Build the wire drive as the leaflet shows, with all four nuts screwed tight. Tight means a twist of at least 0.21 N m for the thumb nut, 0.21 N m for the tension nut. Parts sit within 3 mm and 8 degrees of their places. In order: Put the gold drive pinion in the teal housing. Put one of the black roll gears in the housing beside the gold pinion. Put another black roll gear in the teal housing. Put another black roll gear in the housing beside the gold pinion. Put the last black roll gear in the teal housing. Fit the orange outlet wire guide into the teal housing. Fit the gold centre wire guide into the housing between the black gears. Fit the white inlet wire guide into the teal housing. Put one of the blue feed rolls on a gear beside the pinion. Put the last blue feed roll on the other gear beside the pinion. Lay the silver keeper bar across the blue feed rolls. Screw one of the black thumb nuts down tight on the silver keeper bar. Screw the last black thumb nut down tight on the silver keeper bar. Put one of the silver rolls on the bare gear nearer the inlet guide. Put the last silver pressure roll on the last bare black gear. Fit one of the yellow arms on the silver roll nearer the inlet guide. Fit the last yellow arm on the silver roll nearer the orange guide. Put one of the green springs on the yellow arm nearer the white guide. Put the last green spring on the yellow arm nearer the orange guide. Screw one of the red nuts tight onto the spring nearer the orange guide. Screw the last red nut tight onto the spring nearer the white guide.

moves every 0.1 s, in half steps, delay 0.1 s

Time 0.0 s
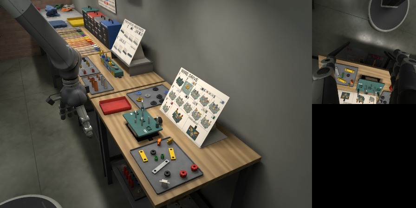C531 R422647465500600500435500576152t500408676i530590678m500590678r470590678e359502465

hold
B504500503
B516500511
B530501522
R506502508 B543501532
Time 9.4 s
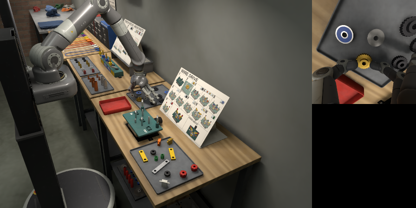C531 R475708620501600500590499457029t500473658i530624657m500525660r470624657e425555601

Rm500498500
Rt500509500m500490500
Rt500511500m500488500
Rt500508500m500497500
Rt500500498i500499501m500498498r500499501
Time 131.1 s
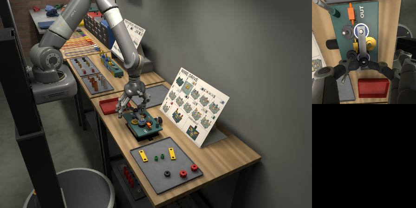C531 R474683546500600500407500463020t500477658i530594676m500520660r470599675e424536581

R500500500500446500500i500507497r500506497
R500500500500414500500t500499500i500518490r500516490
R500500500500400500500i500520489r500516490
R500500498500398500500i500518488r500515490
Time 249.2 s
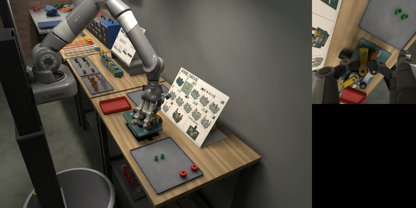C531 R498680529499600500439499421014t500479658i530603673m500516660r470600674e439540564

hold
R500500500
hold
hold
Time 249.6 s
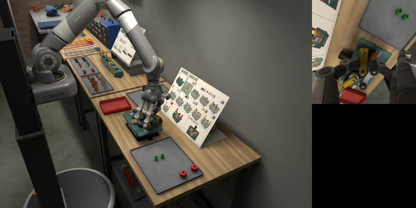C531 R498680529499600500439499421014t500479658i530603673m500516660r470600674e439541564

R500500500
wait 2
R500516500
R500530500
R500534500
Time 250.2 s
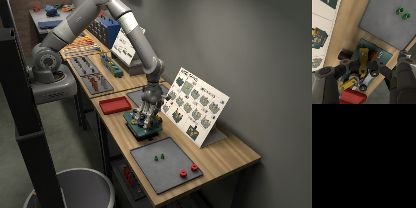C531 R498684529499600500439499420014t500479658i530603673m500516660r470600674e441543564

R500530500
R498518500
hold
R500500500
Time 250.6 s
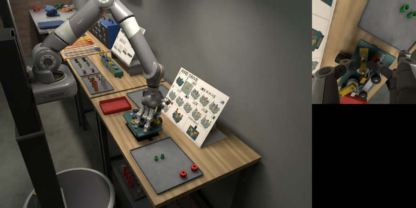C531 R498688529499600500439499421014t500479658i530603673m500516660r470600674e443545564

hold
Rt500508496i500504498m500488494
Rt500503499i500501499m500496498
R500498500t500499500i500499500m500501500
Rt500498500i500499501m500502500
R500494498t500496500i500496502m500504500
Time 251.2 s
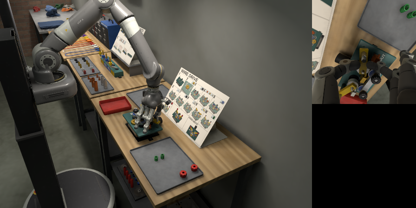C531 R498688529499600500439499421014t500479659i530603673m500516660r470600674e443545564

R496478494500496500500t500496500i500504498m500506500r500507496
R491464485500486500500t500498500i500514491r500513491
R479464459500462500500i500514491r500514491
R470476432500440500500i500515488m500501500r500513490
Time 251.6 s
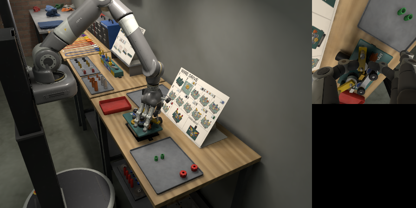C531 R497683527499600499443499418023t500475659i530608671m500521660r470606671e441542563

R470500414500426500500i500509492r500512490
R476522410500418500500i500508493r500509492
R490534411500416502500i500505496
R502536410500416500500r500503498
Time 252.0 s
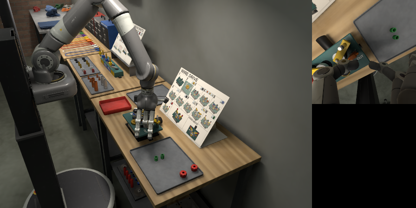C531 R491684507500600499502499400024t500475658i530622659m500522660r470622659e442537541

R514536411500416500500i500501499r500502499
R528534412500416498500
R539534418500418498500
R545534425500426498500i500503497
